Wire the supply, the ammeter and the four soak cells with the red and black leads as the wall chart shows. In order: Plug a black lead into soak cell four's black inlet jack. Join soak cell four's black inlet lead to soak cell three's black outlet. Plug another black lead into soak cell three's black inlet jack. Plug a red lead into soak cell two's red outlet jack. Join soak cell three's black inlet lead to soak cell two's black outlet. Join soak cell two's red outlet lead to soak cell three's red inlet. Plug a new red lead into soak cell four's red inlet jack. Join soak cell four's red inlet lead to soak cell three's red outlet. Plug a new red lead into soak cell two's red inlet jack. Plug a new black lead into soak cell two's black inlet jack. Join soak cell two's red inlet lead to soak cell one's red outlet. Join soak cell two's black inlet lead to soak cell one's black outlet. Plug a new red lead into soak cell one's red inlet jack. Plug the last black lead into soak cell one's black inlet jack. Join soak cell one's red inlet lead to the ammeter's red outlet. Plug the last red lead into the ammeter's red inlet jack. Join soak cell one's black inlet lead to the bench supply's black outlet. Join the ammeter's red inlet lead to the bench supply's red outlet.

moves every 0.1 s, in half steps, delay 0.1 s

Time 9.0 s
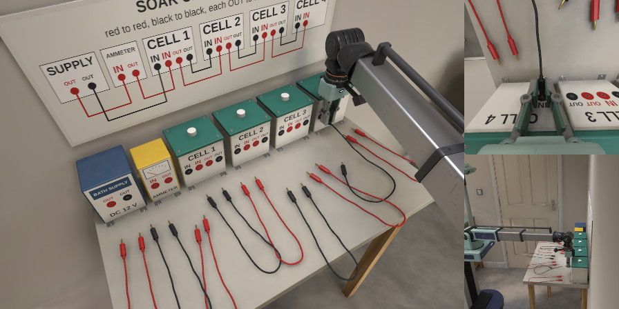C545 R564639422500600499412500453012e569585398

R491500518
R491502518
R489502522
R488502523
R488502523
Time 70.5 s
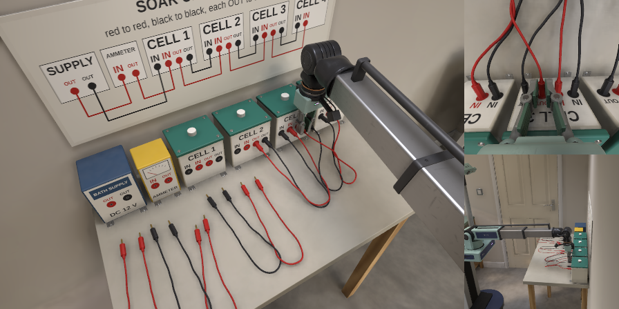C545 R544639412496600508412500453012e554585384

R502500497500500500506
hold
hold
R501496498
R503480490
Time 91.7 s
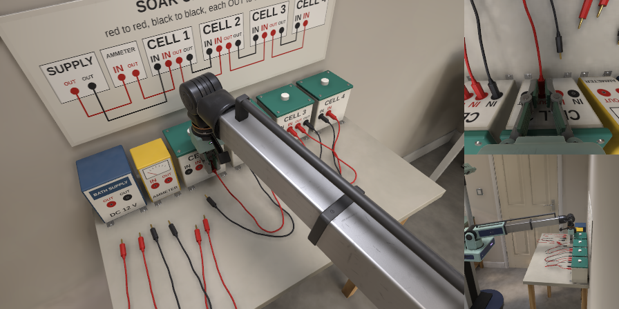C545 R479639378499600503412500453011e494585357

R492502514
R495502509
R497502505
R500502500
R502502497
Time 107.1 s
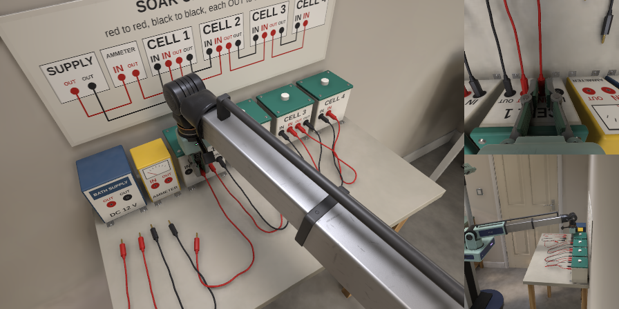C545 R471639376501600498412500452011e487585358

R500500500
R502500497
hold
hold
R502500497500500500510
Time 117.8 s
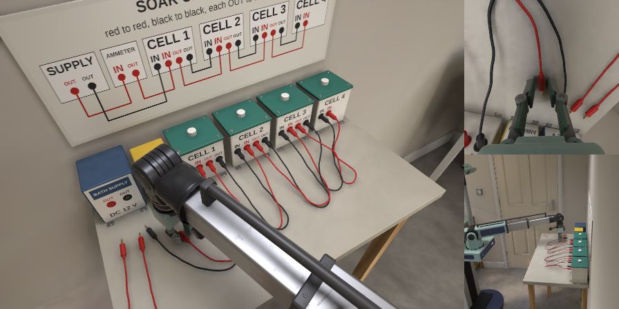C545 R462651335500600500433500425025e481596319

hold
R500500500500500500475
hold
hold
hold
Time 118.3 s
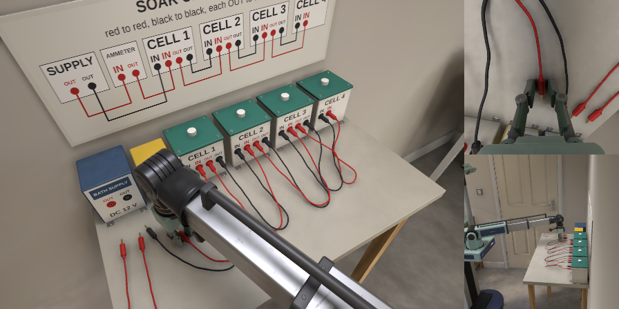C545 R462653335500600500433500426019e481598319

hold
hold
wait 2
R501472503500504500500
R498446511500510500500
R493428535500522500500
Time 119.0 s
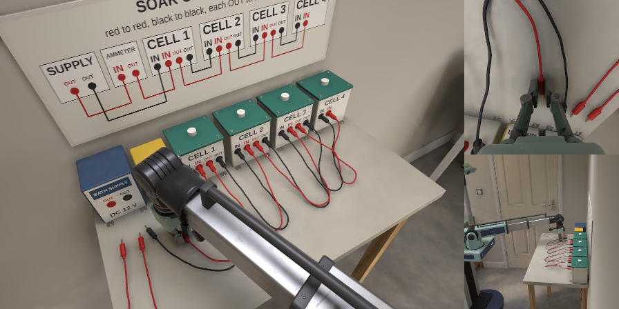C545 R462653335500600500433500426011e481597319

R485432563500532500500
R478448594500540500500
R472466612500544500500
R470484603500538500500
R471494583500528500500
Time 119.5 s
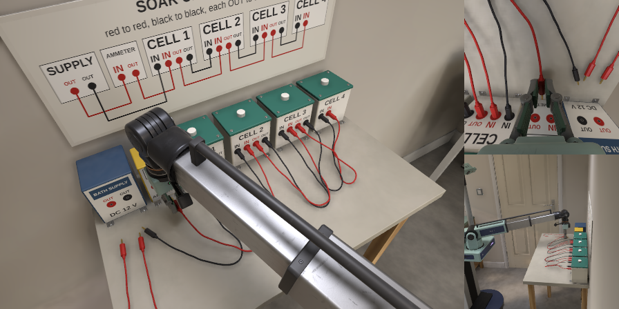C545 R458640351500600500417500445011e477586332

R479500550
hold
hold
hold
hold
R499500502
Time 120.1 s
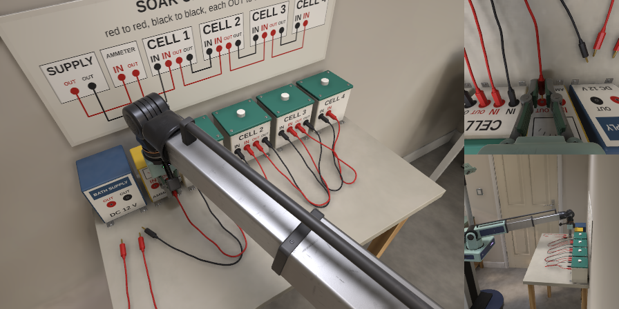C545 R455640360500600500412500453011e473585342

R498500503
R498500508
R495500511
R494500513
R492500514
R492500514
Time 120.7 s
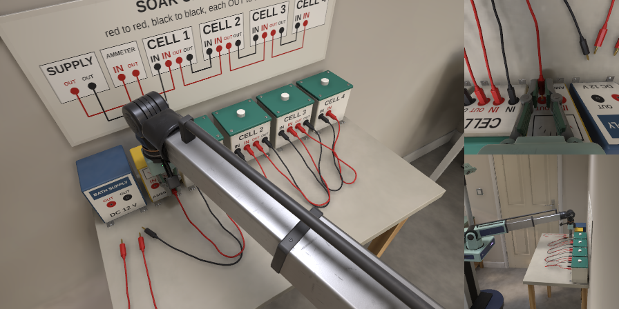C545 R454640361500600500412500453011e472585344

R492500514
R491500515
R490500517
R491500515
R490500517
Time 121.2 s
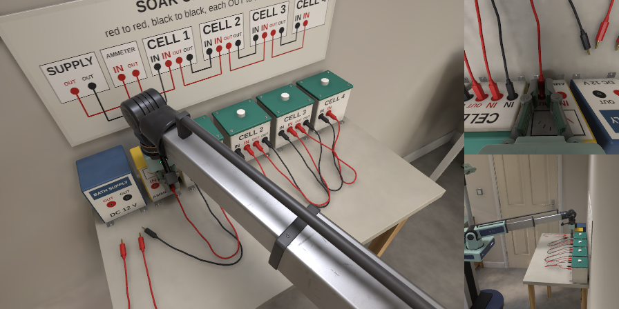C545 R453640364501600500412500453011e470585346

R488500521
R488500523
hold
R493500512
R496500507
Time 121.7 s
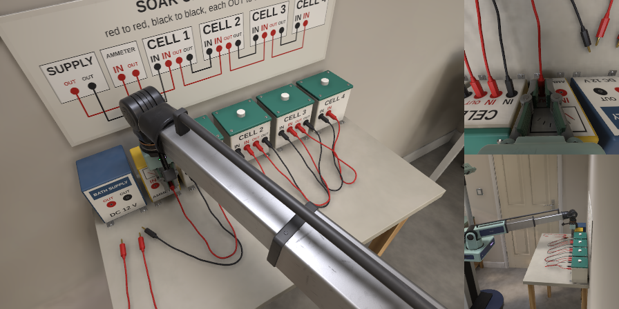C545 R452640365501600499412500453011e469585348

R498500503
R501500498
R502500497
R502500497
hold
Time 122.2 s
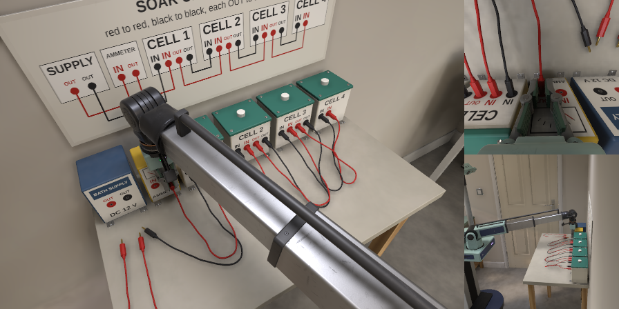C545 R452640365500600500412500453011e470585347

hold
R502500497500500500510
R502500497500500500506
hold
hold
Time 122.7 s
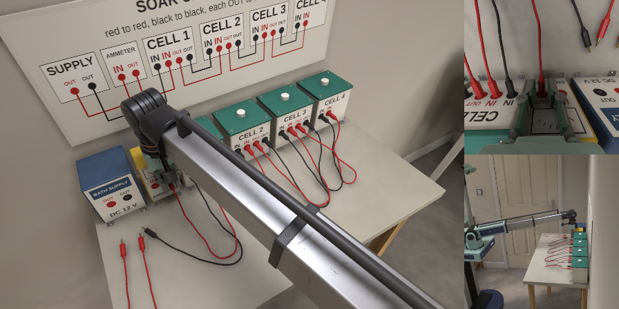C545 R453640364500600500412500453018e470585347

R502494497
R505478489
R503466476500502500504
R490466454500504500500
R473476432498508499500
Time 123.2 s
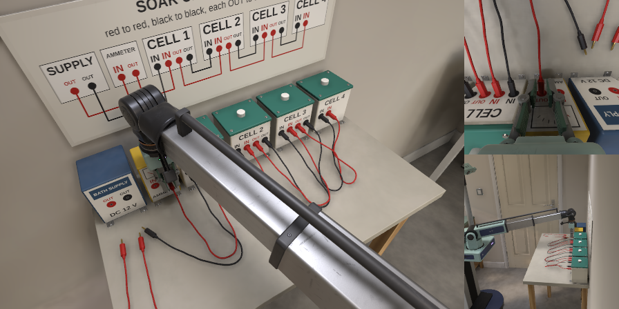C545 R453636362500600500412500453019e471583345

R453488411498510499500
R441496396500512500500
R435500391500514500500
R438500394500514500500
R448500412500512500500
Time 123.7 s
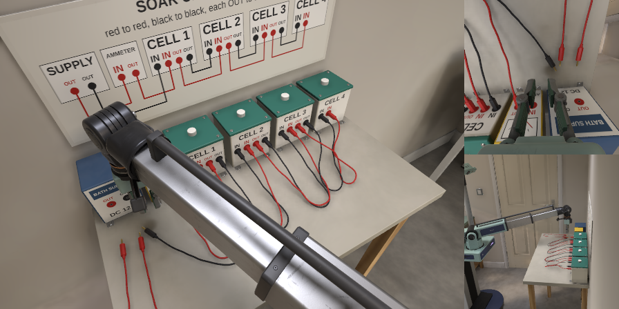C545 R443634343500600500408500460022e463580329

R463500438
R480500464
R490500485499502502500
hold
hold
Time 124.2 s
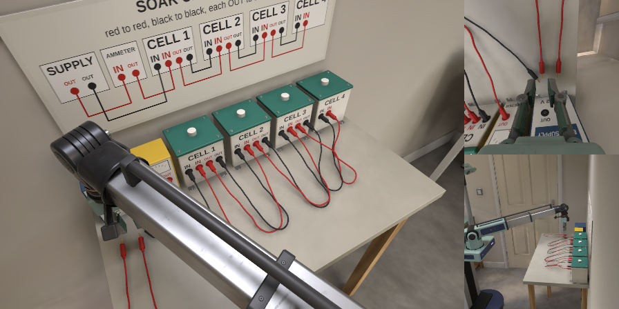C545 R437634333500600500407500464022e457580318

hold
R503528495
R505558489500498500500
R505588484
R504598486
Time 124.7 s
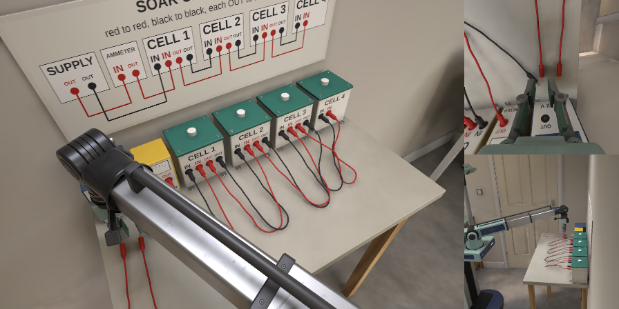C545 R437639332500600500407500464022e457584317

R502582492500498500500
R502560497
R501532498
hold
hold
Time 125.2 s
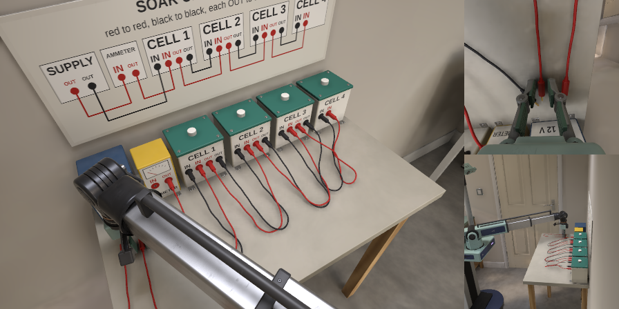C545 R438653330500600500407500463022e458597315

R500500500500500500478
hold
hold
hold
hold
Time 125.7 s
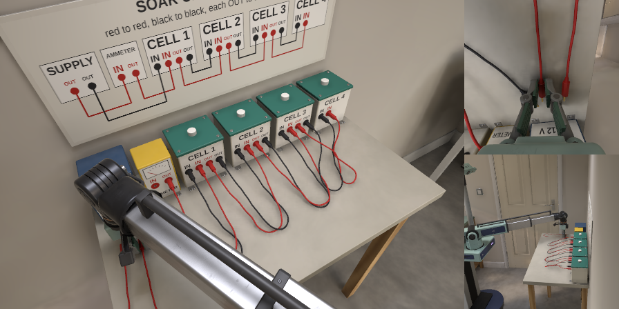C545 R438653330500600500407500463011e458598315

hold
R502472504500498500500
R507444511500496500500
R523426535500492500500
R542432563500490500500
R556450593500486500500
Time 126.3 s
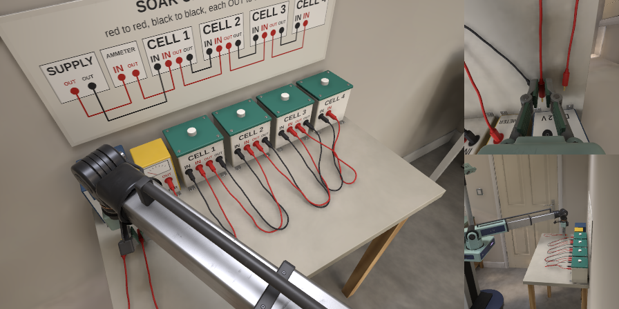C545 R440645333500600500408500461011e459591317

R561468607500486500500
R542484600500488500500
R517494583501492498500
R499500551
hold
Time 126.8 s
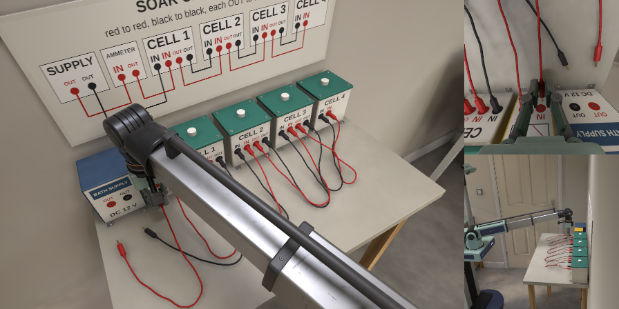C545 R448639352500600500412500453011e467585335

hold
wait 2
R499500502
R498500503
R496500507
R494500510
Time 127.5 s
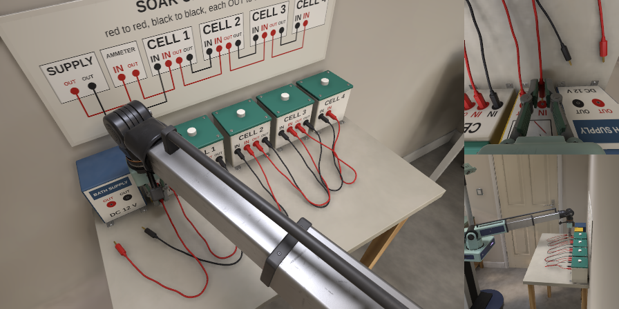C545 R448640355500600500412500453011e466585338

R494500513
R493500515
R494500513
R492500514
R491500515
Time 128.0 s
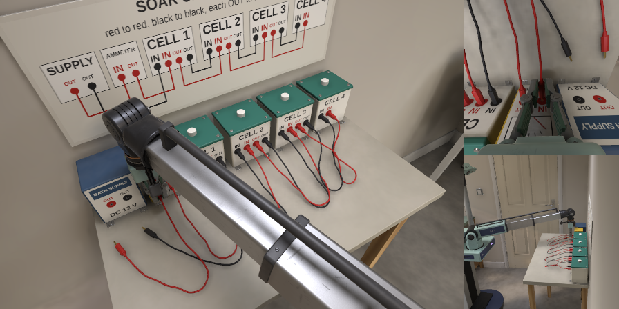C545 R447640357500600500412500453011e465585340

R490500517
R490500517
R491500518
R489502522
R488502523
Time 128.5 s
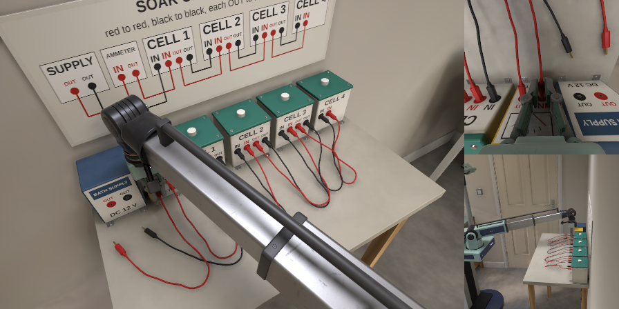C545 R446640358501600499412501453011e463585342

hold
R493502512
R496502507
R498502503
R501502498
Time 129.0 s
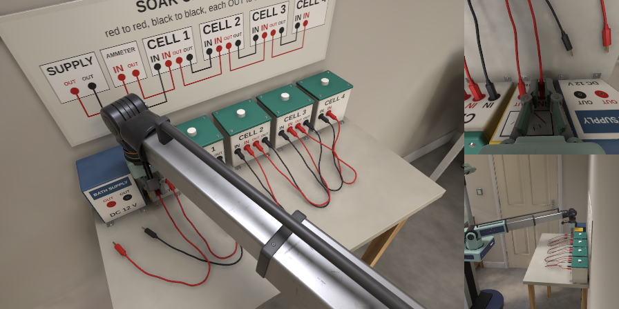C545 R445640359501600499412501453011e463585343

R502502497
hold
hold
R502500497500500500510
R502500497498500499507
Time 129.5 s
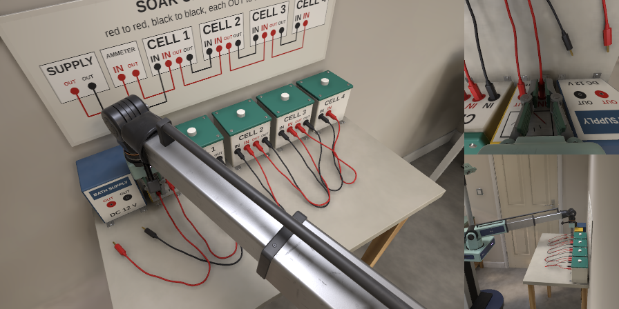C545 R445640359500600500412500453011e463585342

hold
hold
R501494498
R505478491
R505466480500494500506
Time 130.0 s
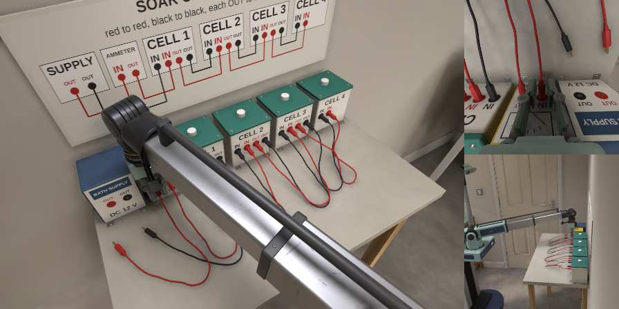C545 R446640359501600500412500453018e463585342

R500466465500482500500
R493476454500470500500
R484488448500462500500
R479496445500458500500
R478498444499456502500
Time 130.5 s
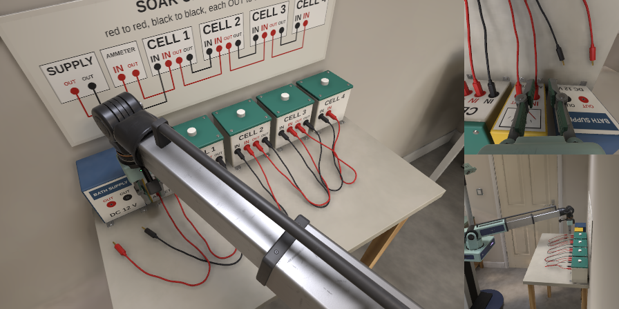C545 R445634352500600500419500441024e463580335

R478500444499458502500
R478500447500460500500
R481500458500466500500
R488500474
hold
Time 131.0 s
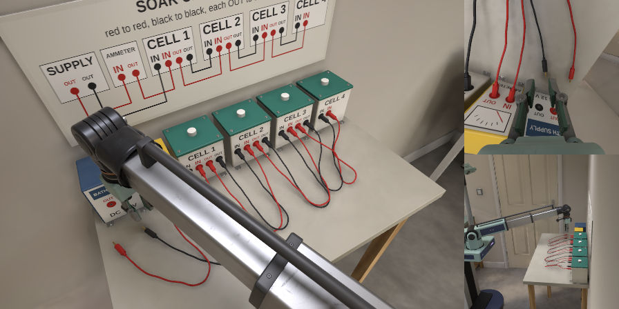C545 R441634342500600500438500422024e460580325

hold
hold
R504528498500498500500
R509558496
R510588495
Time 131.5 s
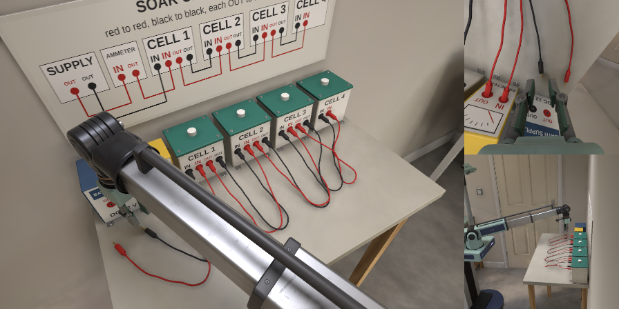C545 R440636339500600500444500417024e459581324

R509598496
R507582497
R504560498
R501532498
hold
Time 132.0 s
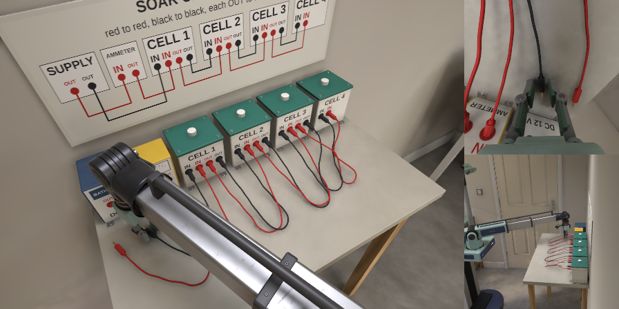C545 R442652338500600500444500417024e461596323

hold
R500500500500500500475
hold
hold
hold
hold
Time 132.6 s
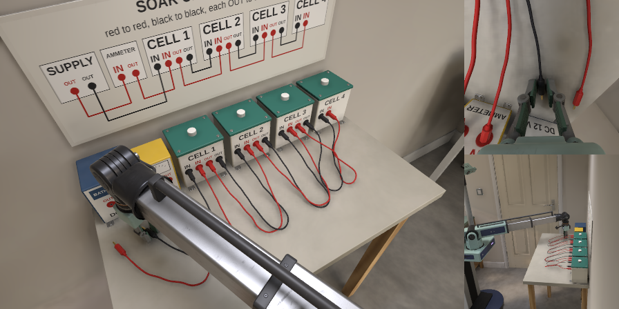C545 R442653338500600500444500417012e461598323

hold
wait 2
R500482500500504500500
R499462502500510500500
R496446502500522500500
R490444505500532500500
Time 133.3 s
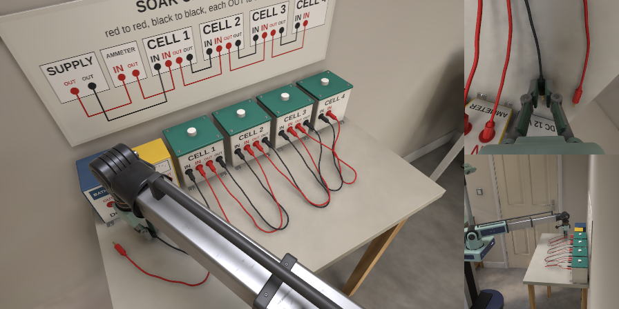C545 R442651338500600500442500418011e461595323

R480450509500540500500
R470454515500544500500
R463466522500544500500
R461478530500544500500
R464490537500536500500
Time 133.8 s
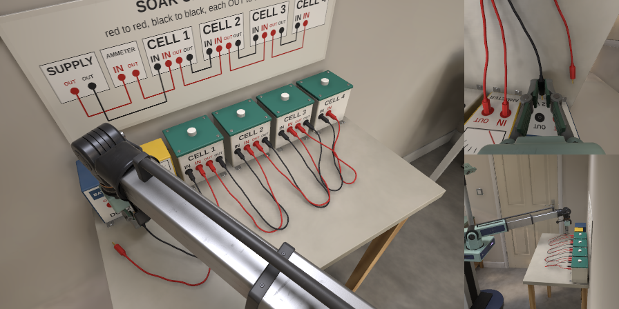C545 R437641341500600500423500437011e457586325

R470496538500528500500
R481500528
hold
hold
hold
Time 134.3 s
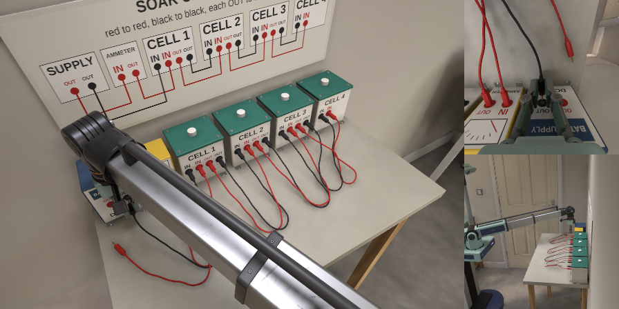C545 R432639347500600500412500452011e451585331

R499500502
R498500503
R496500507
R495500509500502500500
R493500512
R493500512
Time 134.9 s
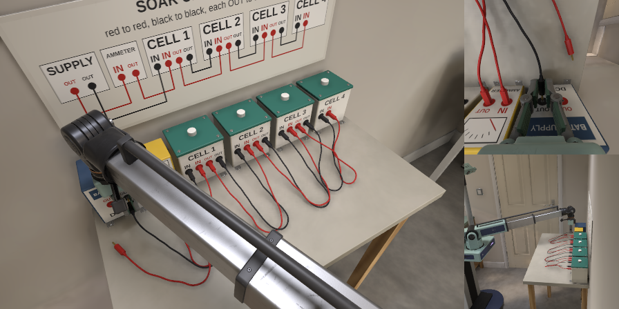C545 R431640348500600500412500452011e450585332

R492500514
R493500512
R492500514
R491500515
R490500517
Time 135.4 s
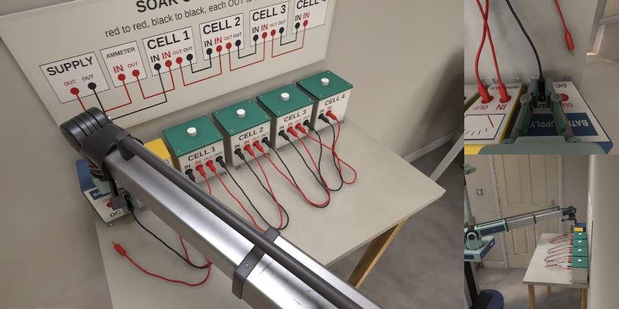C545 R430640350501600499412500453011e449585335

R491500515
R489500519
R487500522
R487500522
R492500514
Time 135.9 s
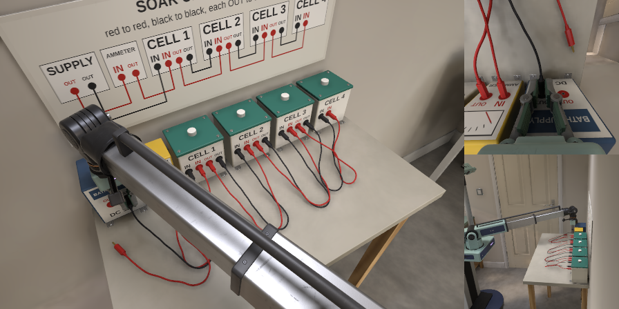C545 R429640352501600499412500453011e447585337

R495500509
R497500505
R500500500
R502500497
R502500497
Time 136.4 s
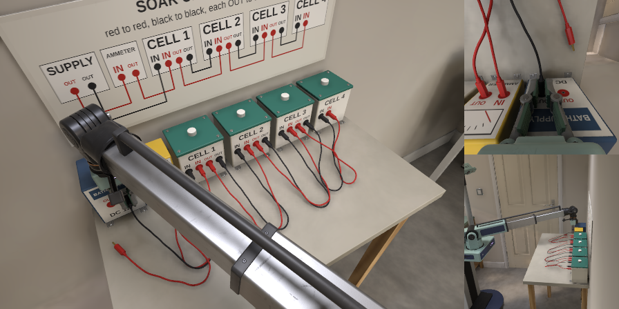C545 R429640352501600499412500453011e448585337

hold
hold
R502500497500500500510
R502500497500500500507
hold
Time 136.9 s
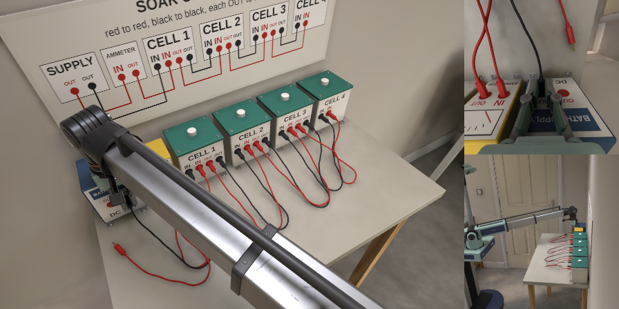C545 R429640352500600500412500453012e448585336

hold
R502494497
R506476487500498500500
R505464473500492500506
R496466449500478500500
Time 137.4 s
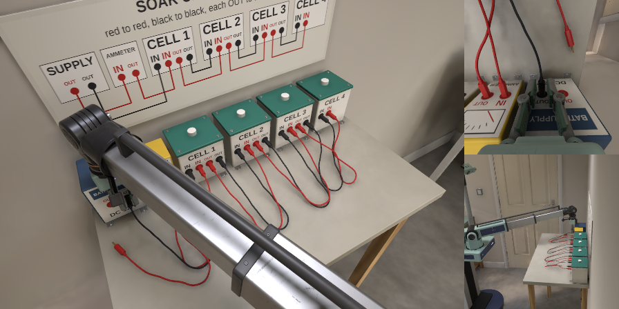C545 R430638350500600500412500452018e449584335

R486476431500466500500
R477490418500456500500
R475496417500454500500
R475500422500456500500
R480500436500464500500
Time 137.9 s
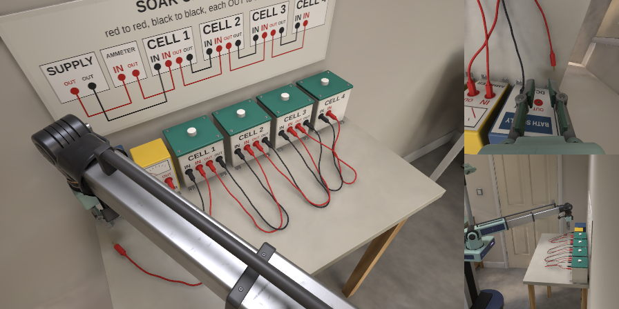C545 R426634336500600500427500431024e447580323

R488500462
R494500482
hold
hold
hold
R504528498
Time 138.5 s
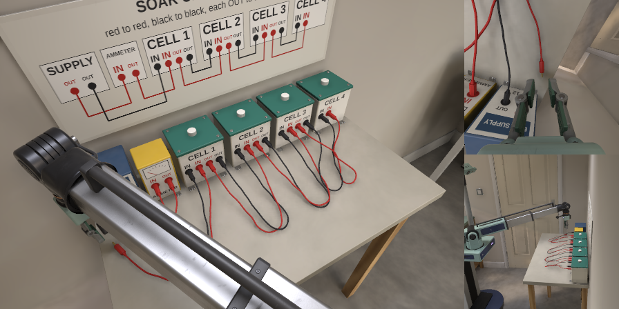C545 R424634329500600500437500423024e445580315

R506558494
R507588492
R507596492
R505582496
R504560498
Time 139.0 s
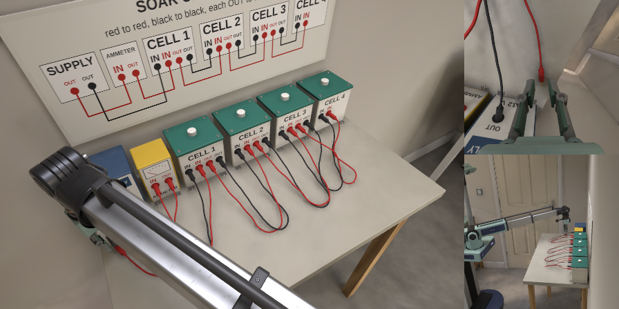C545 R425646328500600500436500423024e446591314

R500532500
R500514500
hold
R500500500500500500475
hold
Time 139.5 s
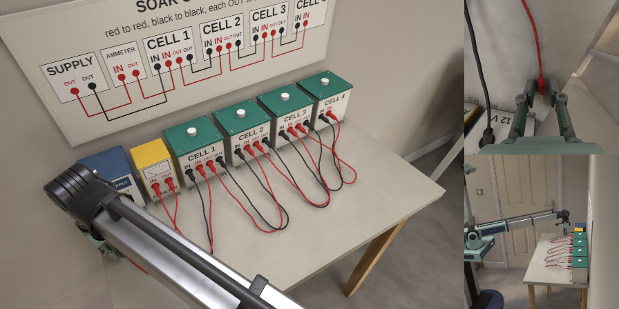C545 R425653328500600500436500423024e446597314

R500502500
hold
hold
hold
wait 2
R500478500500506500500
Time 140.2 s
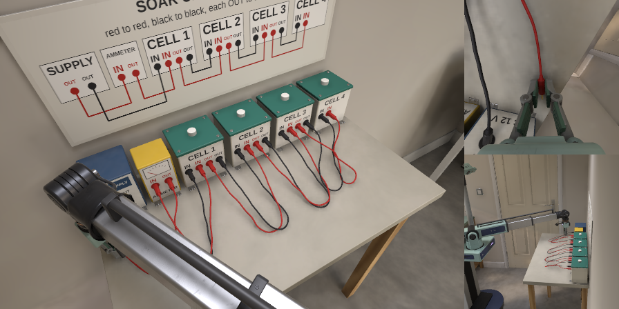C545 R425653328500600500436500423012e446598314

R500454504500512500500
R499434513500526500500
R500430528500536500500
R498444546500544500500
R496458561500546500500
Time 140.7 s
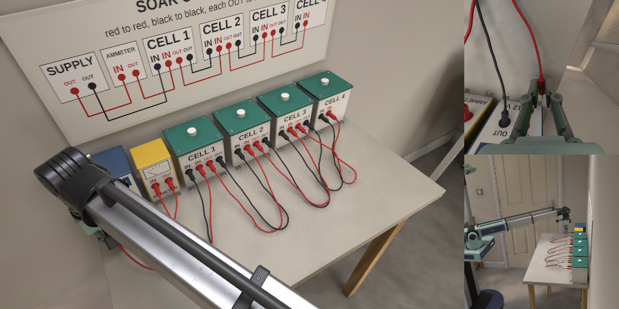C545 R425645330500600500428500431012e446590316

R488478565498540499500
R483492560500530500500
R483498539
R492500521
hold
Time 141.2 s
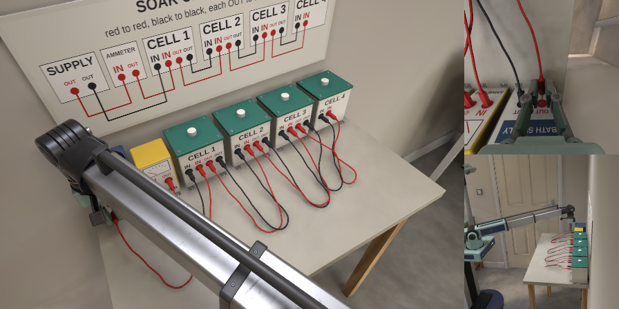C545 R423639342500600500412500452012e443585327

hold
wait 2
R498502503
R497502505
R495500509
R493500512
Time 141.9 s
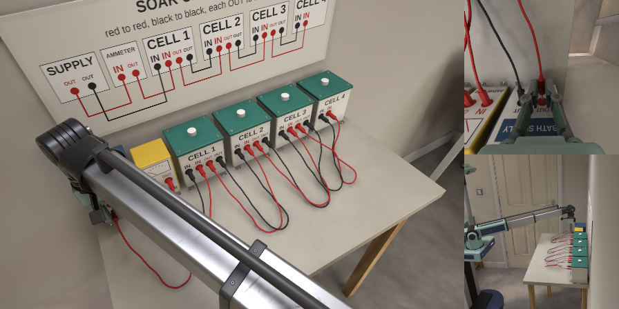C545 R422640343500600500412500452012e443585328

R493500512
R492500514
R493500512
R492500514
R491502515
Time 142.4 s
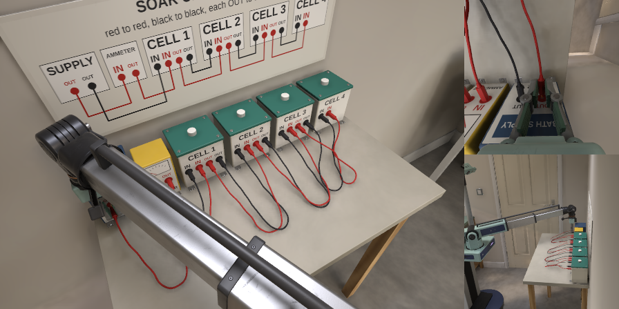C545 R421639345500600500412500452012e441585330

R490502517
R490502517
R489502519
R487502522
R487502522
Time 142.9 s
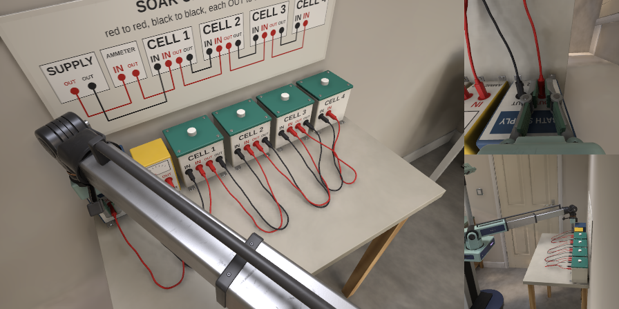C545 R420639347501600499412500452012e440585332

R492502514
R495502509
R497502505
R498502499
R502502497502502501500
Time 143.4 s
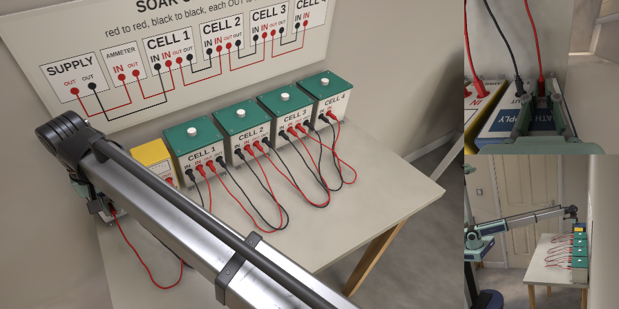C545 R420639347500600499412500452012e440585333

hold
R502502497
hold
hold
R502500497498500499510
R502500497498500499506
